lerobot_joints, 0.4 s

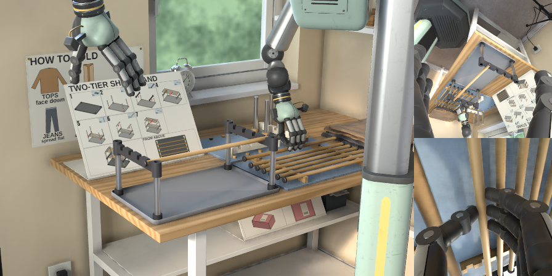R joints 55 72 -121 89 -38 8 -38, 195 -458 46, -29 23 -93, -73 57 37, 6, tips 0 -13 144, 23 10 146, 0 10 146, -23 10 146. L joints 127 68 -132 108 -71 23 -60, 461 361 404, -4 -26 -97, 99 -14 0, 126, tips 0 76 145, 23 -74 147, 0 -74 147, -23 -74 147. Torso joints 928. Base. Camera -114 1518 666, 28 -92 -29, -96 -29 1
{"right_j1.pos": 55.1, "right_j2.pos": 72.2, "right_j3.pos": -121.3, "right_j4.pos": 89.1, "right_j5.pos": -38.1, "right_j6.pos": 8.2, "right_j7.pos": -37.6, "right_grip.pos": 4, "right_thumb_x.pos": 0.0, "right_thumb_y.pos": -13.4, "right_thumb_z.pos": 143.8, "right_index_x.pos": 23.0, "right_index_y.pos": 9.7, "right_index_z.pos": 146.4, "right_middle_x.pos": 0.0, "right_middle_y.pos": 10.0, "right_middle_z.pos": 146.4, "right_ring_x.pos": -23.0, "right_ring_y.pos": 10.2, "right_ring_z.pos": 146.1, "left_j1.pos": 126.5, "left_j2.pos": 67.8, "left_j3.pos": -132.3, "left_j4.pos": 108.3, "left_j5.pos": -70.7, "left_j6.pos": 23.2, "left_j7.pos": -59.5, "left_grip.pos": 100, "left_thumb_x.pos": 0.0, "left_thumb_y.pos": 75.7, "left_thumb_z.pos": 144.9, "left_index_x.pos": 23.0, "left_index_y.pos": -74.0, "left_index_z.pos": 146.6, "left_middle_x.pos": 0.0, "left_middle_y.pos": -74.0, "left_middle_z.pos": 146.6, "left_ring_x.pos": -23.0, "left_ring_y.pos": -74.0, "left_ring_z.pos": 146.6, "t1.pos": 927.5, "forward.pos": 0.0, "left.pos": 0.0, "turn_left.pos": 0.0}

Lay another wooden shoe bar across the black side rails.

{"right_j1.pos": 63.6, "right_j2.pos": 85.6, "right_j3.pos": -116.6, "right_j4.pos": 104.4, "right_j5.pos": -50.9, "right_j6.pos": 2.7, "right_j7.pos": -38.1, "right_grip.pos": 0, "right_thumb_x.pos": 0.0, "right_thumb_y.pos": 14.8, "right_thumb_z.pos": 127.1, "right_index_x.pos": 23.0, "right_index_y.pos": -7.2, "right_index_z.pos": 138.5, "right_middle_x.pos": 0.0, "right_middle_y.pos": -7.0, "right_middle_z.pos": 138.4, "right_ring_x.pos": -23.0, "right_ring_y.pos": -5.8, "right_ring_z.pos": 139.1, "left_j1.pos": 126.5, "left_j2.pos": 67.8, "left_j3.pos": -132.3, "left_j4.pos": 108.3, "left_j5.pos": -70.7, "left_j6.pos": 23.2, "left_j7.pos": -59.5, "left_grip.pos": 100, "left_thumb_x.pos": 0.0, "left_thumb_y.pos": 75.7, "left_thumb_z.pos": 144.9, "left_index_x.pos": 23.0, "left_index_y.pos": -74.0, "left_index_z.pos": 146.6, "left_middle_x.pos": 0.0, "left_middle_y.pos": -74.0, "left_middle_z.pos": 146.6, "left_ring_x.pos": -23.0, "left_ring_y.pos": -74.0, "left_ring_z.pos": 146.6, "t1.pos": 927.6, "forward.pos": 0.1, "left.pos": 0.0, "turn_left.pos": 0.0}
